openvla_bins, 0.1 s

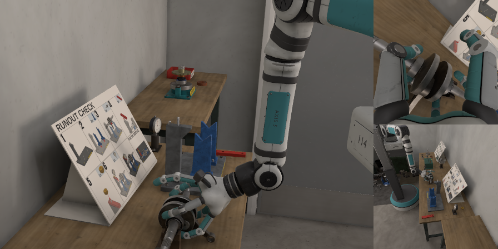R -31 212 1117, -88 40 27, 27 -5 96, 96, tips 0 -53 147, 78 -25 147, 31 43 147, -36 49 147, -59 -19 147. Base. Camera 657, 3 -94 -34

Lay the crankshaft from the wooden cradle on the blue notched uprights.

127 129 128 128 128 128 154 128 128 128 128 128 128 128 128 128 128 128 128 128 128 128 128 128 128
